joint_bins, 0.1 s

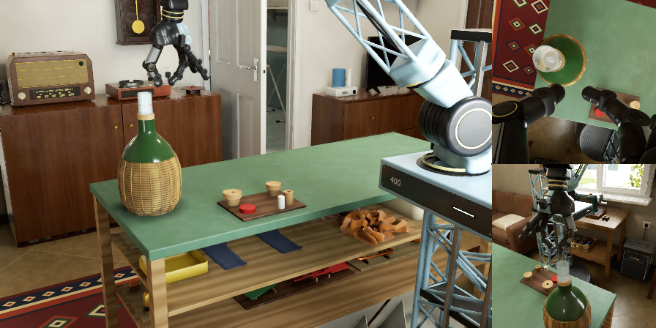R joints 16 40 -57 79 33 63 93, 556 -613 402, 7 -27 -96, -97 -26 0, 22, tips 0 -24 174, 30 121 160, 0 21 176, -30 121 160. Torso joints 509. Base. Camera 992 850 612, -41 -86 -30, -90 43 -1

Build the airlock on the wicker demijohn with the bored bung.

123 125 125 141 127 121 131 64 128 128 128 128 128 128 128 128 128 128 128 128 128 128 128 128
